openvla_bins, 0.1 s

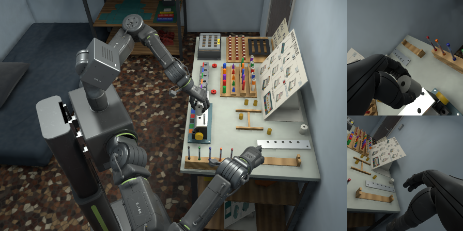R 259 159 1064, 29 44 85, 57 -79 22, 71, tips 13 -3 105, 20 81 105, 5 81 106, -8 34 56, -18 33 50. L 109 -28 1354, 7 69 72, -96 -16 25, 23, tips 12 -22 104, 20 -58 105, 4 -57 105, -9 -35 47, -18 -35 43. Base. Camera 1190, -7 -69 -72

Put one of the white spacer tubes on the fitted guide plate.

128 128 128 128 128 128 228 128 128 128 128 128 128 128 128 128 128 128 128 128 128 128 131 115 137 128 128 128 23 128 128 128 128 128 128 128 128 128 128 128 128 128 128 128 128 128 128
